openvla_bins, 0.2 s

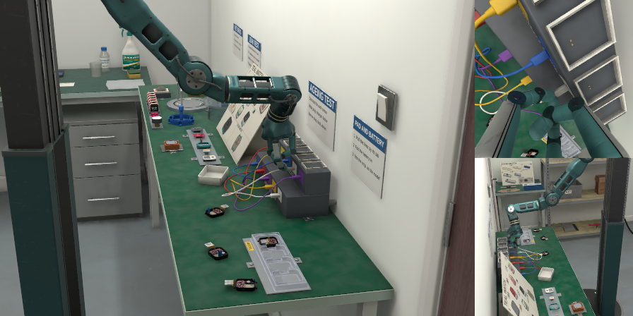R 139 26 1819, 20 94 29, 64 10 -76, 7, tips 0 -7 146, -18 -11 98, -7 4 147. Base. Camera 775, 1 -94 -35

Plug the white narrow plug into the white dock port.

128 128 128 128 128 128 0 128 128 128 128 128 128 128 128 128 128 128 128
